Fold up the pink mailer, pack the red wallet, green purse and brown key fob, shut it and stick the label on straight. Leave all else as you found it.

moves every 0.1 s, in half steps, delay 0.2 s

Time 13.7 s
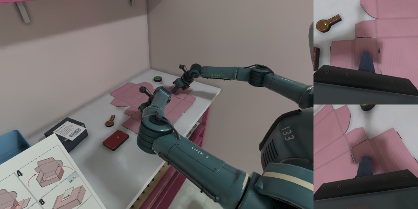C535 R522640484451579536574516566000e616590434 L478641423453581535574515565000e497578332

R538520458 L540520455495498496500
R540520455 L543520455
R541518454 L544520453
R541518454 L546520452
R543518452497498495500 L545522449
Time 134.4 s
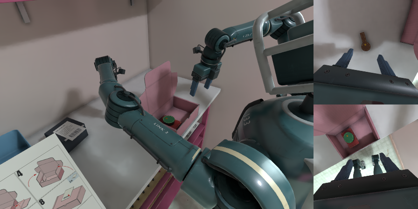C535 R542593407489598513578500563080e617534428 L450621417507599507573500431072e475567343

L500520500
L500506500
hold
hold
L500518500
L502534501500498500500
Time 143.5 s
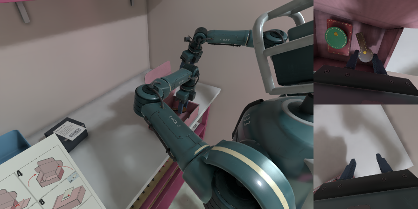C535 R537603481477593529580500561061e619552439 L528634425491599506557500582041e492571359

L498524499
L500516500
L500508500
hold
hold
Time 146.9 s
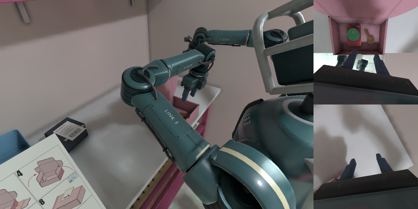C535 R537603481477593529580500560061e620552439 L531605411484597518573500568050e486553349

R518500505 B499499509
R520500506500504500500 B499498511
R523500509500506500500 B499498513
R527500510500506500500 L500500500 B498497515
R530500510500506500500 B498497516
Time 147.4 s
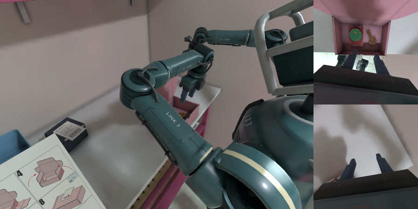C535 R537603481477593530580500560061e620552440 L529605410483597517571500570050e486553346

R533500510500506500500 B498497517
R534500511501508498500 B499497518
R537498511501508498500 B499497520
R541500513500508500500 B498497522
R541500513500510500500 B497496522
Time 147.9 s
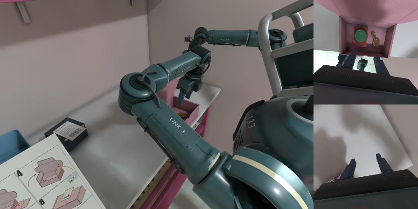C535 R537603481478593530580500560061e621553443 L526605407482597516567500574050e487553340

R544500514500510500500 B497496522
R543500515500510500500e535500497 B498496523
R543500513500510500500e535500497 B498496524
R543500513500508500500e534504499 B498496524
R545500514500508500500 B498496524
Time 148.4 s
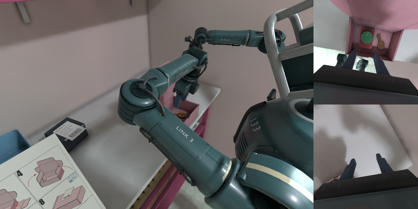C535 R537603481477593530580500560061e622554446 L520605401481597515559500580050e488553332

R545500515500510500500 B498496523
R543500514500510500500 B498496523
R542500514500510500500 B498496522
R542500514499510498500 B498496522
R540500514499508498500 B498497521
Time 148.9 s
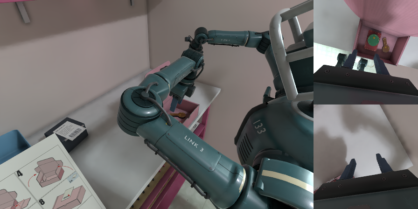C535 R537603481477593530580500560061e623556450 L516605395480597513552500585050e490553323

R537500511500508500500 B498497520
R536500510500508500500 B498497519
R531500511500506500500 B498497518
R529500509500506500500 B498497516
R526500509500506500500 B499498514
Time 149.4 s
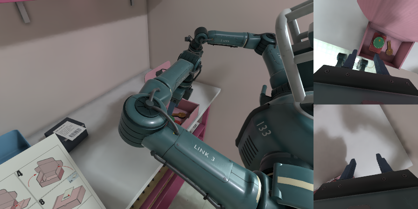C535 R537603481477593530580500560061e623559453 L512605390479597511545500589050e492553316

R523500508500506500500 B499498512
R519500506 B499498511
R516500506500504500500 B499498509
R512500504 B499499507
R508500502 B499500505
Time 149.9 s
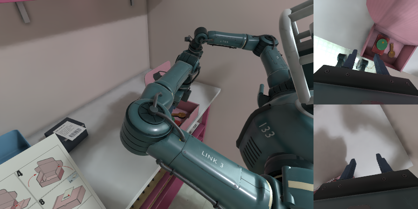C535 R537603481477593530580501560061e623562456 L510605386478597510541500591050e494553311

hold
hold
R501500502
hold
R500500500
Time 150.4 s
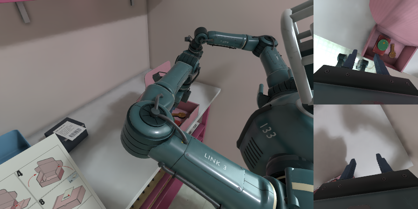C535 R537603480477593530580501560061e623563456 L510605385478597510540500592050e494553310

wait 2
R496498498490508499500 L494492502504492491500
R491498496477518498500 L484482505506480480500
R485498495465528496500 L474468507510472470500
R483498492457534496500 L470458509512466464500
R479494490455538496500 L466452510512462459500
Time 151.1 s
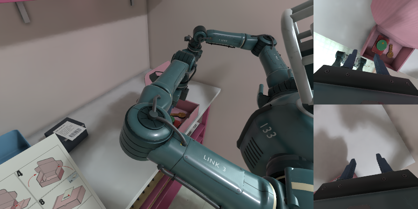C535 R536602480478594526582503557061e620561456 L509604386482598511535496593050e493553309

R476492489452540495500 L461450510513460456500
R474494488448540497500 L458450512512460455500
R472494489448540497500 L456454513510458453500
R472494489448540497500 L456460513510458453500
R471492488447540498500 L454466513512458452500
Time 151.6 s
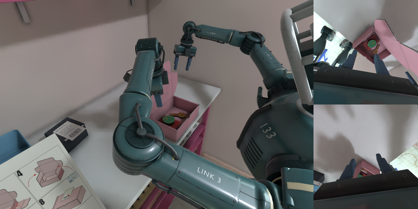C535 R530601478485598486597517516061e606559455 L499591389517596522492479597050e490557304

R471494488447538498500 L454474513512458452500
R471494488447536498500 L456482513510460453500
R471494488445536499500 L458488512509460451500
R472492489446536501500 L458492512511460450500
R475492490450532503500 L463496512510464453500
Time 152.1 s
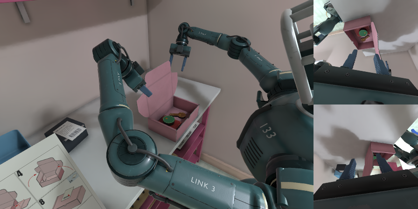C535 R523599475477584451596512476061e591564454 L488583392542581542450482585050e487564302

R480494491456526505500 L470498509509470459500
R485496495464520504500 L480496506508476469500
R488496496473514503500 L486498504505482478500
R494498499487508501500 L492498503502492489500
R500500500 L498500501501498494500
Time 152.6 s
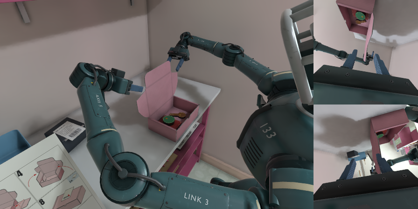C535 R516597472456552427583494445061e588573455 L478581395553553566420505560050e484574297

hold
hold
R497504495498500501500 L514506526498502501494
R494508490 L529516553497502499480
R491512489498502501500 L543530565499502498500
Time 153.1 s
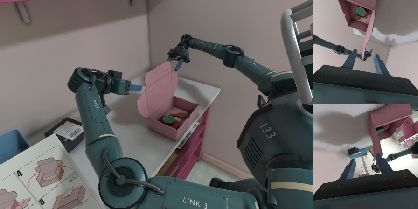C535 R515597472453547425581491443061e589574455 L477581395554549568418509557050e484575296

R491510489497502502500e509500504 L549542562500500500474
R491508489 L546542558500500500500
R492508491497500499500 L543538553500500500478
R496506493 L531530537
R498504494498500501500 L518518521
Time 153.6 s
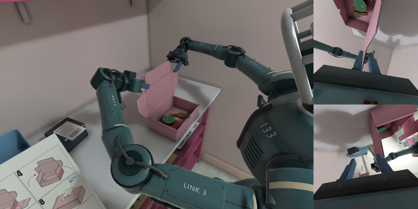C535 R513599469452545425581490442061e591575456 L488589411555550567419510558013e487578307

R499514487496502505500 L508516512
R499526479493502504500
R512522474493502504500 L503516505
R524512471495500503500
R531506466497500502500
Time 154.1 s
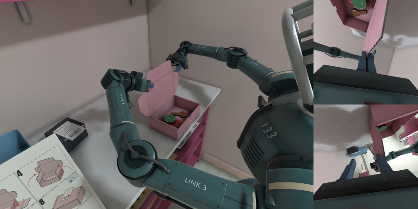C535 R512602465451541424581490442061e595577457 L492591416555549568419510558002e489580311

R525506458
R517504452498498501500
R508506450
R498506452
R485504455500500500494
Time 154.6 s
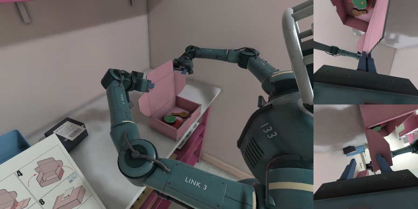C535 R518603456449538423580490441059e610578459 L493591416556549567420510560002e489580311

R475502461500500500500e493492500
R473502469500500500480
R473500477
R478502483500500500477
R483502492
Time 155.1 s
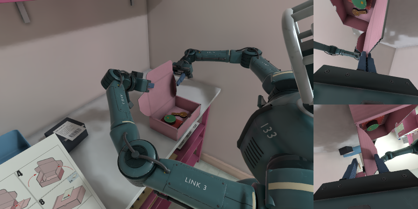C535 R515604444449537422581490442045e612577459 L492592416556549567420510559002e489580311

R489502498500500500479
R491502501
hold
R494502502
hold
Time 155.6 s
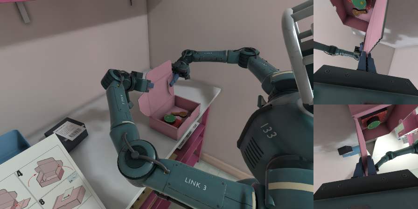C535 R512604441450537422581490443011e609577459 L492592417555549568419510558002e489580311

hold
R496502500500502500495
R496502500500502500495
R494502499500502500495
hold
hold
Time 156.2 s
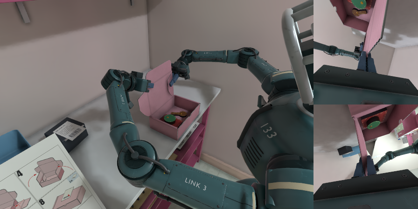C535 R512604441450537422582490443009e609577459 L492592417555549568419510558002e489580311

hold
hold
hold
L504516502497500499512
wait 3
L496494498500500500515
